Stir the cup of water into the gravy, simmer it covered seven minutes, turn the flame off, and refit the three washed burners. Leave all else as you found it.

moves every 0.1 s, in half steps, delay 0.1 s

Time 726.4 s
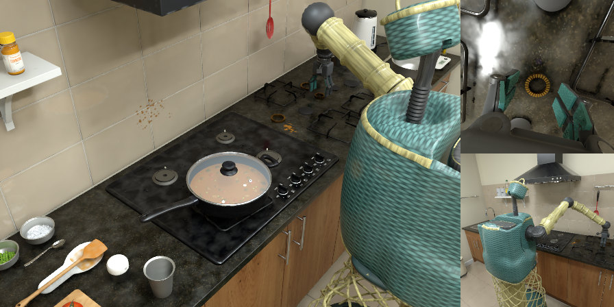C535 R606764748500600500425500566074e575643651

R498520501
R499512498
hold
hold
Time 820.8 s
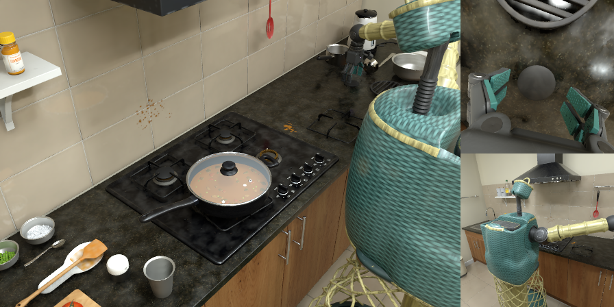C535 R651765781499600500434499425100e698660673

hold
hold
hold
R499514496
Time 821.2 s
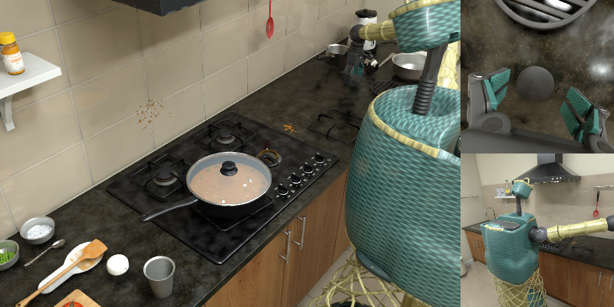C535 R651765780499600500434499425100e698661673

R501526494
R501532494
R501528494
R501516494
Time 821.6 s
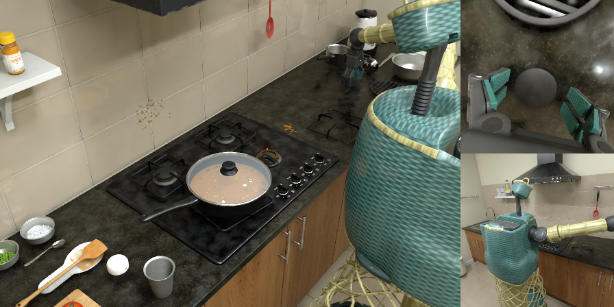C535 R651770780500600499434499425100e697662674

hold
hold
R498498494500500500460
R498500494499500498460
R498500494499500498460
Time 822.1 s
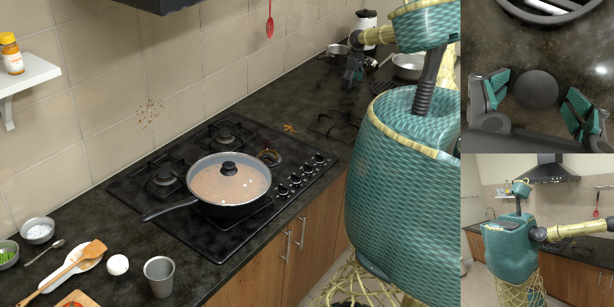C535 R651771780499600500434499425100e697663675

hold
R499498493
hold
R498500491500500500460
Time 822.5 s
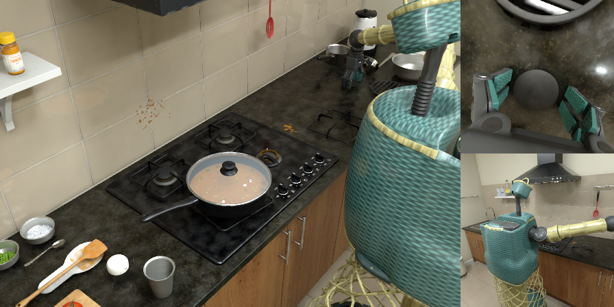C535 R651771780500600499434500425087e696663675

R499508493500500500490
R499506496500500500490
R499506496500500500490
hold
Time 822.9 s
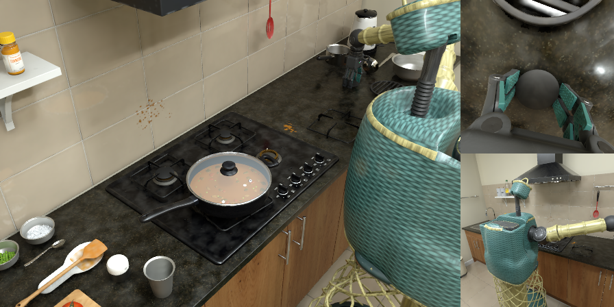C535 R651771780500600500434500425075e696663675

hold
hold
hold
R497488492
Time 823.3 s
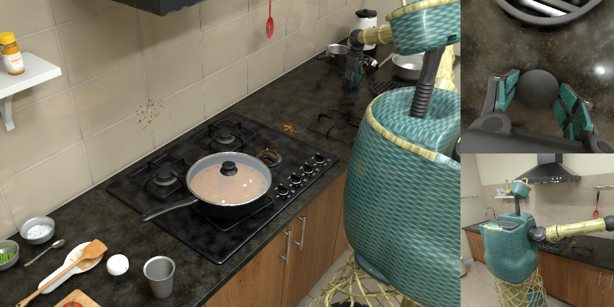C535 R651771780500600500434500425075e696664675

R490472485
R466468460
R440476433e508496497
R417480413e505492496
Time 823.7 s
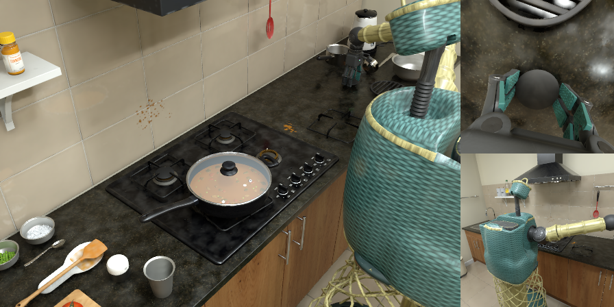C535 R650767778500600500434500425075e698661674

R407480400e499490498
R402480394e492486499
R400480395e484488502
R400482395e478488504
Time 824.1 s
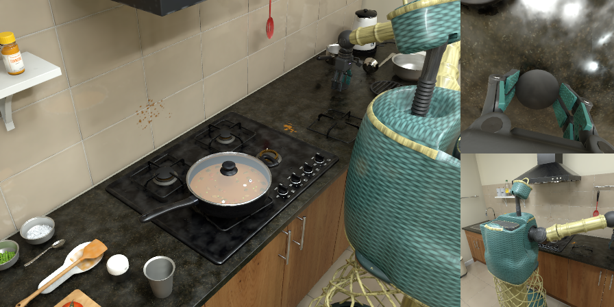C535 R631763758500600501434501425075e699653670

R400482398e475490507
R401484400e473492508
R402486401e469492509
R406488403e465490507
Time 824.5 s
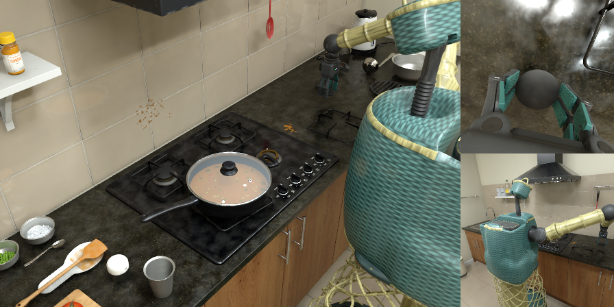C535 R610759736501600501434501425075e692643669

R408488405497500502500e462488507
R414492403e461486505
R419496403e454482503
R426502403e450480501
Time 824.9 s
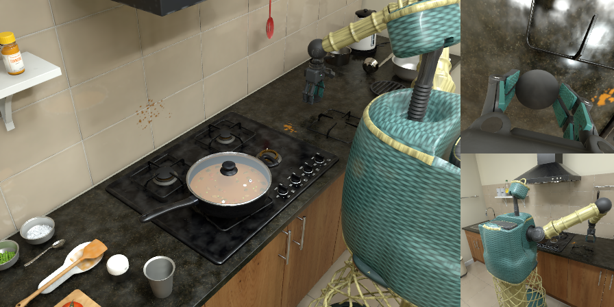C535 R589756714501600501434501425075e681635669

R432506401e448476498
R436510395e439472494
R433506385e431470493
R428500379e423468489
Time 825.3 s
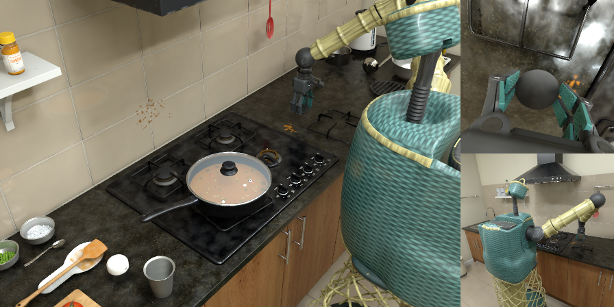C535 R574757692500600500434500425075e668628668

R429502377e415468485
R432504378e414472484
R433504382e408474480
R437508384e402476475
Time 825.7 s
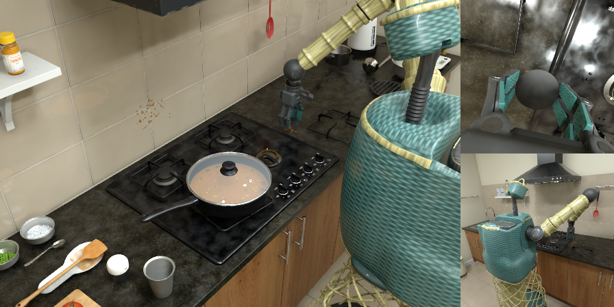C535 R559757666501600501434501425075e649620664

R433506382497500500500e398478471
R431504379e393480464
R432504381e395482460
R441506396
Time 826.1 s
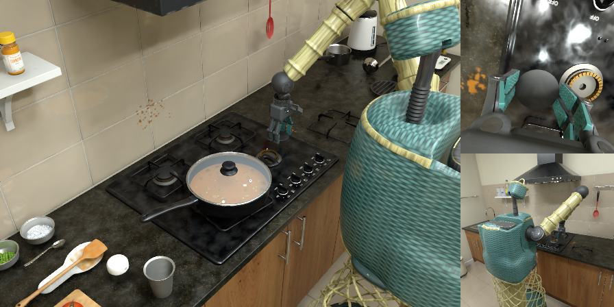C535 R545758641501600500434501425075e626614657

R452506413
R468514443
R482520471
R491516489
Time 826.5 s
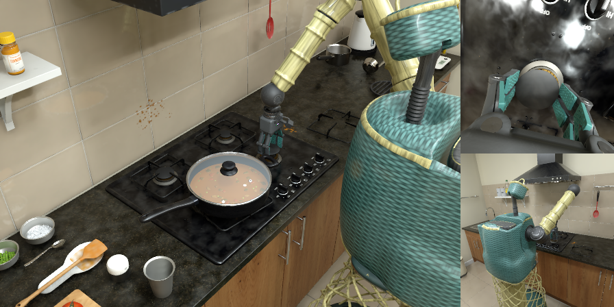C535 R536760624501600500434501425075e608611648

R498506497
hold
hold
hold
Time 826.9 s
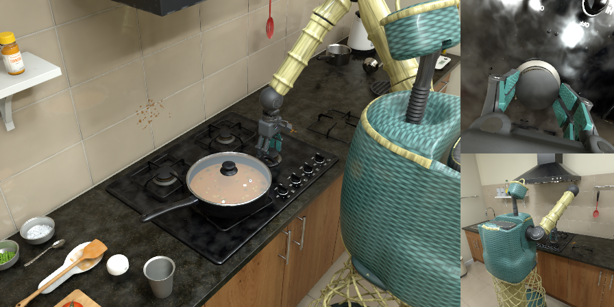C535 R534762622500600500434500425075e606612648

hold
hold
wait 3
R500498503
R501498504e510506513
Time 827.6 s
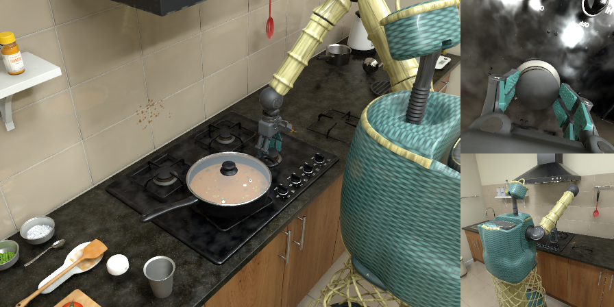C535 R534762622500600500434500425075e606612648

R500498503e509506511
Re502502503
hold
hold
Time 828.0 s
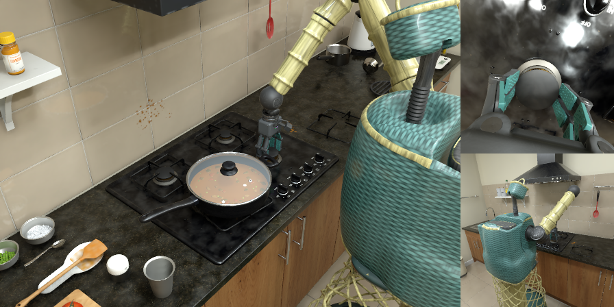C535 R534762623500600500434500425075e607613650

R500506500
R501514502
R500516500
R500512497
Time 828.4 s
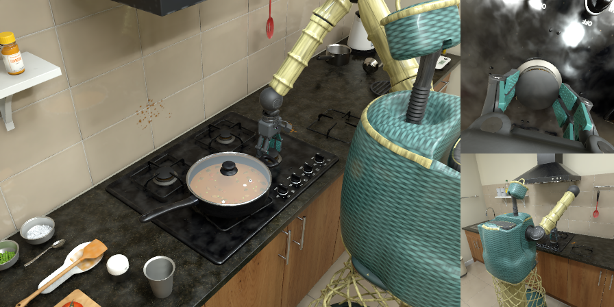C535 R534764623500600500434500425075e606614649

hold
R502506499
hold
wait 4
R500506500500500500514
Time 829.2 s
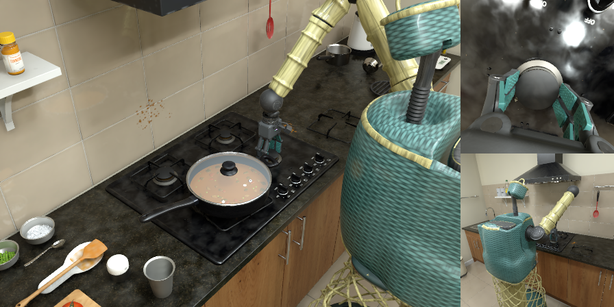C535 R534765623500600500434500425075e605614649

hold
hold
hold
hold
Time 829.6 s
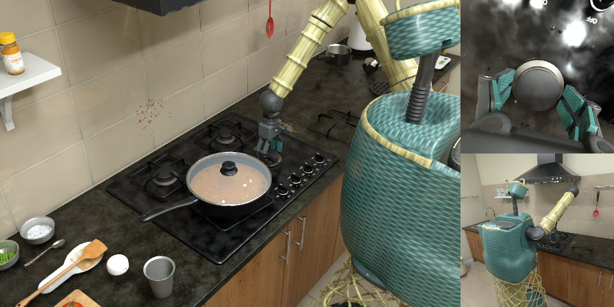C535 R534766623500600500434500425089e604614649

hold
hold
R502482499
R508464504500502500523
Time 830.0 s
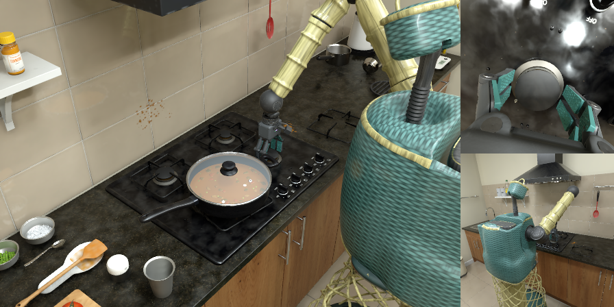C535 R534766623500600500434500425089e604614649

R537464524500508500500e563482512
R567476547500516500500e584484520
R591486564498524501500e602484519
R604490571500528500500e612484516
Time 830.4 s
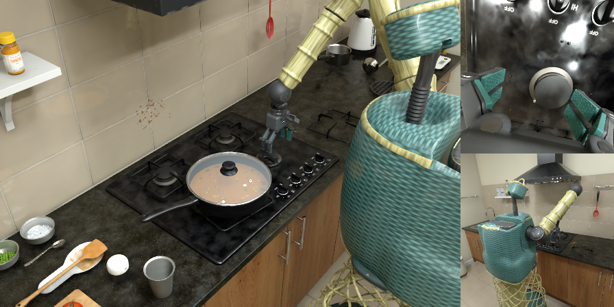C535 R544759630500600500428500431112e616610651

R608492573500530497500e615488514
R609492575500530497500e616492508
R608492576502530499500e616494503
R609492577502530499500e617496497
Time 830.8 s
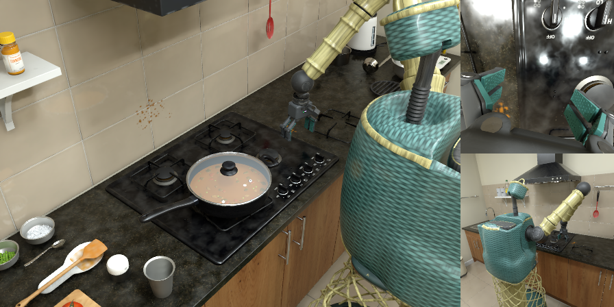C535 R567757645499600499414499448112e642608654

R609492575502530499500e615498491
R609492575502530499500e613502485
R609492575502528496500e606502480
R609492575502528496500e598502476
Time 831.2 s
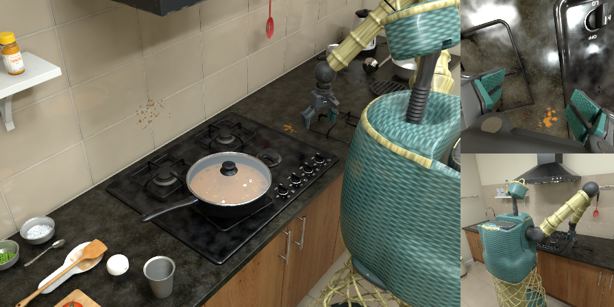C535 R591756662498600499405498468112e669609653

R599492568500526497500e584502475
R584492559502524499500e547486469
R562496543503518498500e501468469
R539496528502510496500e475464474
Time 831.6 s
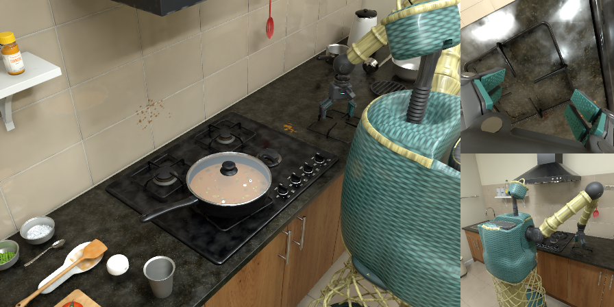C535 R609755674498600499401498484112e688609648

R518496516502504496500e476476486
Re485488494
hold
hold
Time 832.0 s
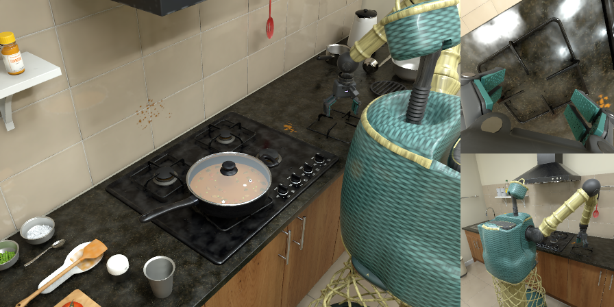C535 R614754678499600500401499489112e685605645

R499498498
hold
hold
hold
R500510500500500500472e485498504
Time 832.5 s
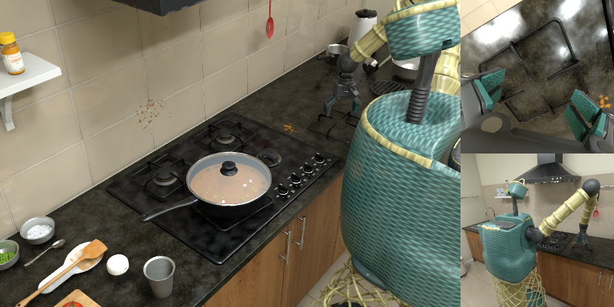C535 R614754678499600500401499489112e685605645

R500520503e468496507
R501526504e455494510
R501528504
R501524502
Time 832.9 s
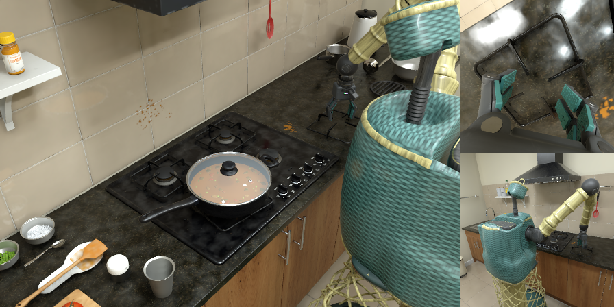C535 R614758679500600500401500489084e679604646

R500520500
R500512500
hold
hold
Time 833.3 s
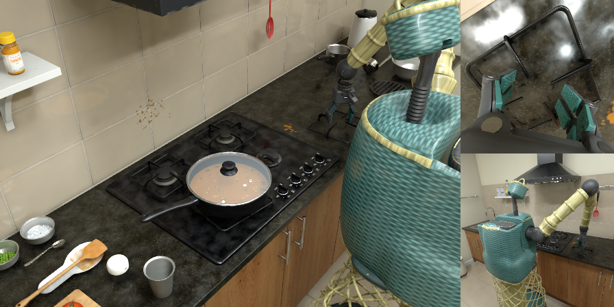C535 R615763679499600500401499489084e675605649

R500498497500498500460
R500498497500500500460
R500498500500500500460
R500498500500500500460
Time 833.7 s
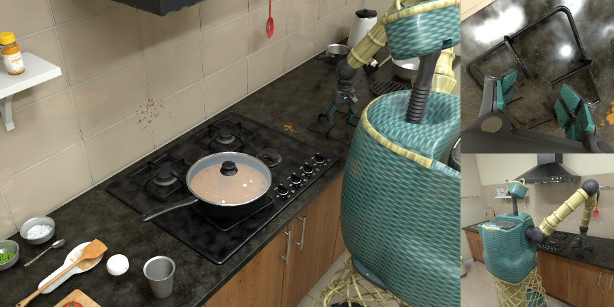C535 R615762679499600500401499489073e675605648

R499502498500500500490
R499500498500500500490
R499500498500500500490
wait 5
R499482498
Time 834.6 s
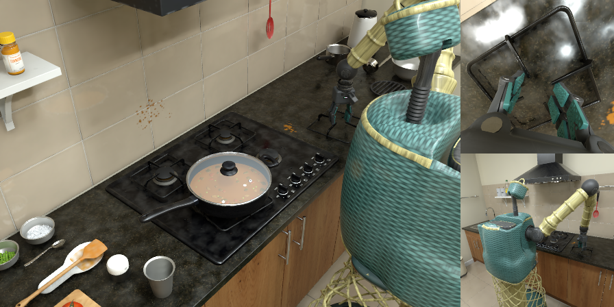C535 R615762679500600500401500489056e675605648

R492466496500496500500
R467456477502482499500e511486481
R438456457502466499500
R414460443500452500500
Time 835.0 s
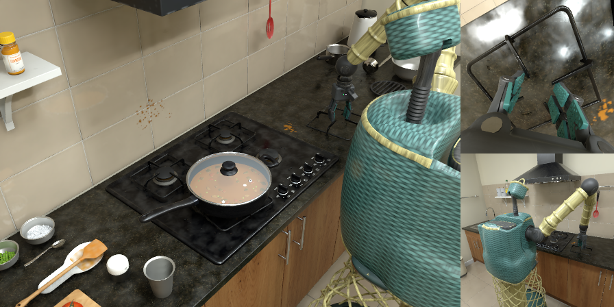C535 R612757677500600500401500483056e677603646

R401464435498444501500e471498508
R396468429498442501500e461504515
R396470429498442501500e454506516
R395474430498440501500e445508518
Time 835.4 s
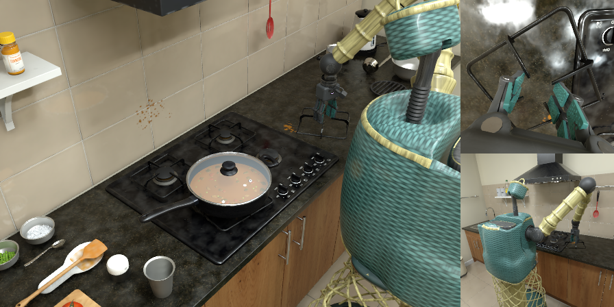C535 R595750666501600500413500451056e669601646

R393482429500440503500e435510518
R396492429500442503500e424514519
R396500429498442501500e414518519
R395504430498442501500e405520518
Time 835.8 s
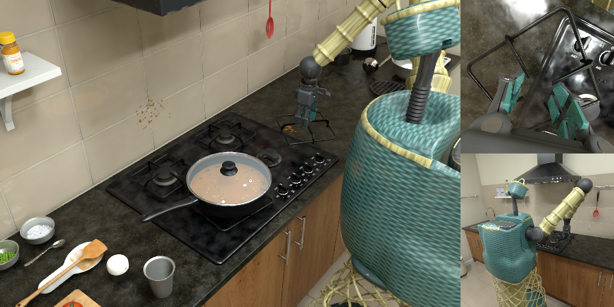C535 R570746649501600500447501415056e654603649

R395506430498442501500e403522515
R401508432498444501500e409524510
R413510441498450504500e418526506
R438520457498466504500e434524506
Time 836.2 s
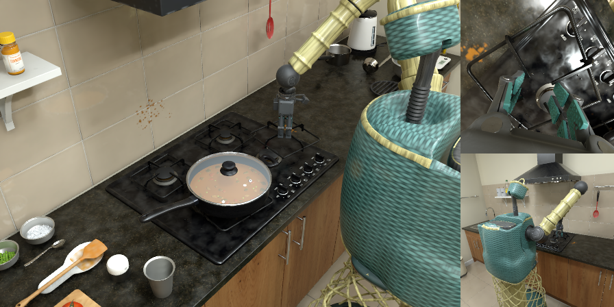C535 R548748634502600500488501401056e632607652

R465532474498480501500
R484538490
R493534498
R499518498
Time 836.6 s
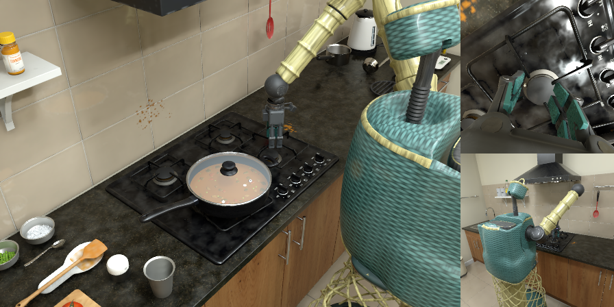C535 R539754628501600500506500400056e619611653

hold
hold
hold
R500498500
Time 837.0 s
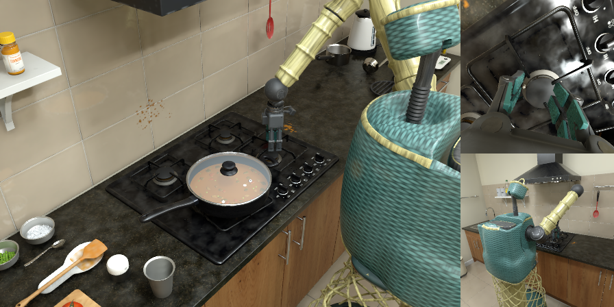C535 R539757628500600500506500400056e617612653

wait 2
R491500489501498502500
R481504479
R479508476500498500500e471506495
R480508478e476510499
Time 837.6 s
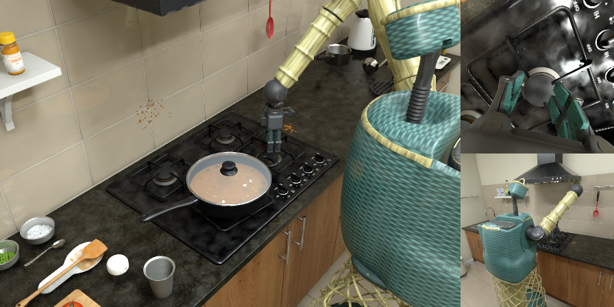C535 R537757626500600500507500400056e614612652

R489510486
R497510492
R500510497
R500510500
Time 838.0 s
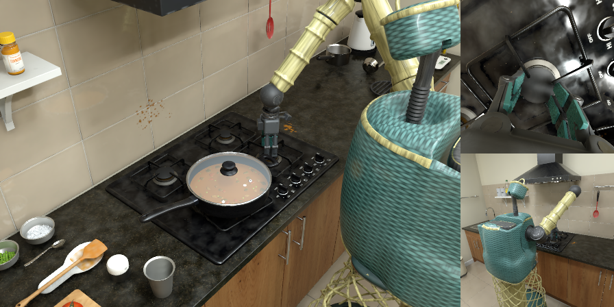C535 R534760623500600500507500400056e610614651

R500508500
hold
hold
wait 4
R500498500
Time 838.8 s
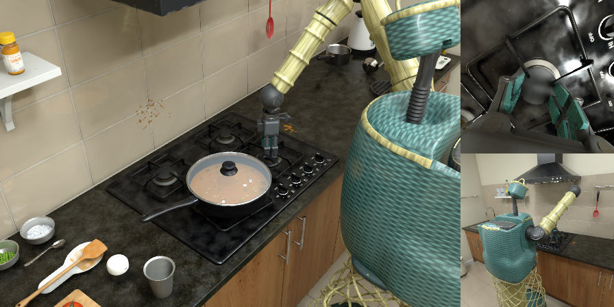C535 R534761623500600500507500400056e609614651

R500494500
R500492500
hold
R501496494500496500500
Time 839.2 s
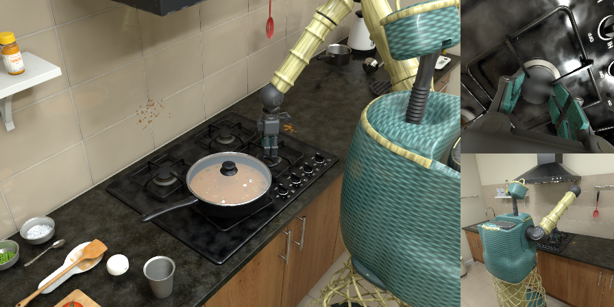C535 R534761623500600500507500400056e609614651

R501498492500494500500
R505500496500498500500
R507500502
R503500508499500498500
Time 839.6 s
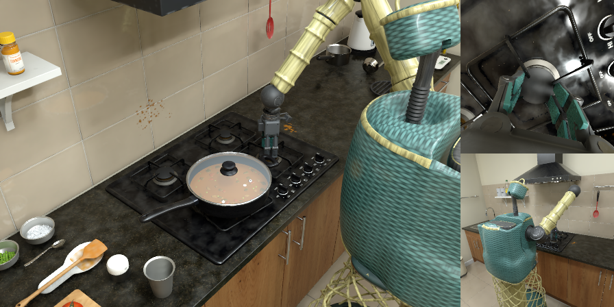C535 R534761623499600500507500400056e609613650

R496500508499502498500
R492500503
R492500496502498499500
R497500492
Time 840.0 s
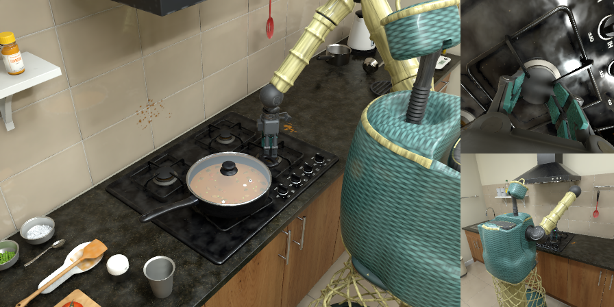C535 R534761623500600499506499400056e610614652

R501502494501500502500
R504500502500496500500
R502502506500494500500e508510514
R501502504e505508509
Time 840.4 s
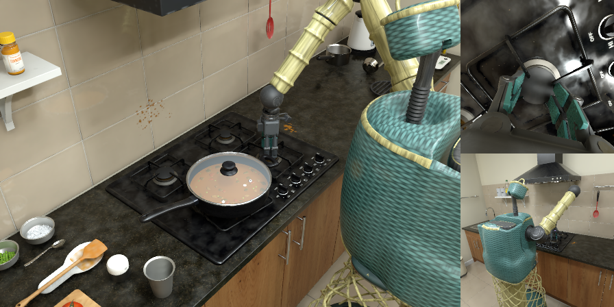C535 R534761623500600500507500400056e608613650

R500504500500498500500e500504503
hold
hold
hold
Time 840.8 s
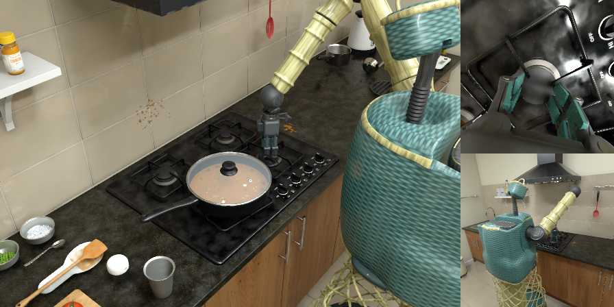C535 R534761623500600500507500400056e609614651

hold
hold
R500504500500500500518
R500502500
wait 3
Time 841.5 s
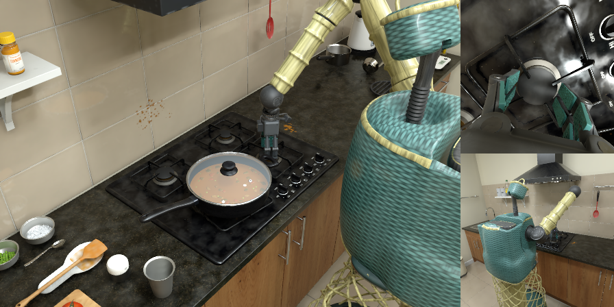C535 R534761623500600500507500400074e609614651

R500484500
R502468499500500500538
R511450489
R524438479e551466488
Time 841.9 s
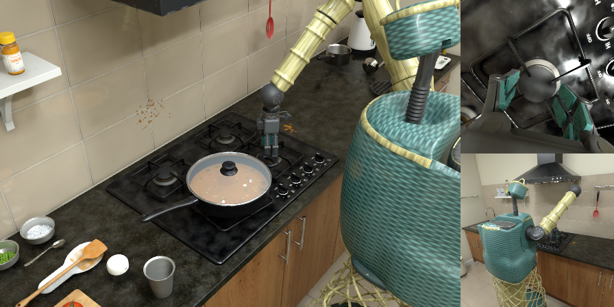C535 R534758623500600500507500400076e611613651

R541428465e565458482
R556426451e574452478
R561424445e579452474
R561426445e579458474
